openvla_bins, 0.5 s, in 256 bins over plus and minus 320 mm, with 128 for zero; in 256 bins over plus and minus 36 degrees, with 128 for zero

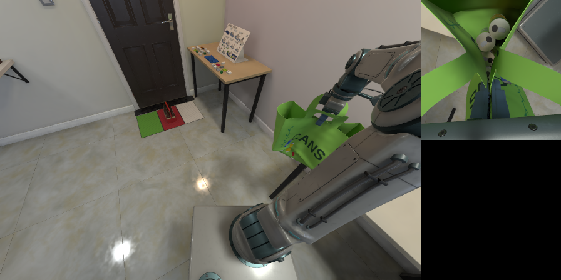R 447 -75 582, 0 64 76, -64 58 -49, 2. Base. Head 0 50. Camera 1395, 0 -64 -77

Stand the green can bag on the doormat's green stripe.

128 128 128 128 128 128 12 185 136 190 128 128
